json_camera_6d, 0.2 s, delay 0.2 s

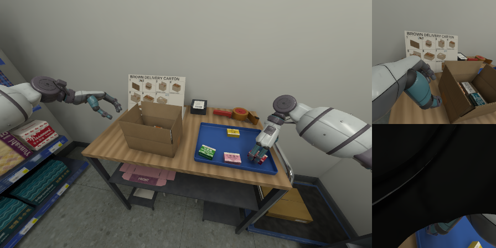R 367 151 618, 3 78 63, -78 41 -47, 72, tips 21 12 153, 30 104 155, 6 104 155. L -384 -64 658, 63 68 37, -20 60 -77, 55, tips 22 -21 153, 29 -96 154, 5 -96 154. Base. Camera 535, 0 -79 -61
{"right": {"position": [0.367, 0.151, 0.618], "rotation": [0.626, 0.475, -0.618, -0.779, 0.409, -0.475], "gripper": 0.072, "thumb": [0.021, 0.012, 0.153], "index": [0.030, 0.104, 0.155], "middle": [0.006, 0.104, 0.155]}, "left": {"position": [-0.384, -0.064, 0.658], "rotation": [0.753, -0.411, -0.513, -0.198, 0.603, -0.773], "gripper": 0.055, "thumb": [0.022, -0.021, 0.153], "index": [0.029, -0.096, 0.154], "middle": [0.005, -0.096, 0.154]}, "base": [0.000, 0.000, 0.000]}

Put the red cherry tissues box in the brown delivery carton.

{"right": {"position": [0.367, 0.153, 0.620], "rotation": [0.626, 0.477, -0.617, -0.779, 0.411, -0.473], "gripper": 0.062, "thumb": [0.021, 0.019, 0.153], "index": [0.030, 0.099, 0.155], "middle": [0.006, 0.098, 0.155]}, "left": {"position": [-0.384, -0.064, 0.658], "rotation": [0.753, -0.411, -0.513, -0.198, 0.603, -0.773], "gripper": 0.055, "thumb": [0.022, -0.020, 0.153], "index": [0.030, -0.095, 0.154], "middle": [0.006, -0.096, 0.154]}, "base": [0.000, 0.000, 0.000]}
